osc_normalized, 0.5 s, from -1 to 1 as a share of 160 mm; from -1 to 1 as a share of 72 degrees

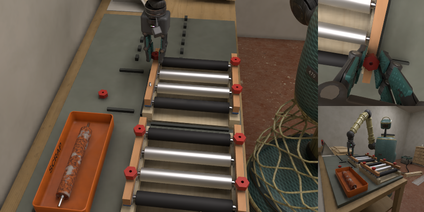R 654 -225 125, 1 1 -100, 84 -55 0, 27. Base. Camera 977 692 814, -25 -68 -69, -94 34 0

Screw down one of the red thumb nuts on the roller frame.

[0.000, 0.000, 0.000, 0.002, -0.003, 0.059, 0.32, 0.000, 0.000, 0.000]
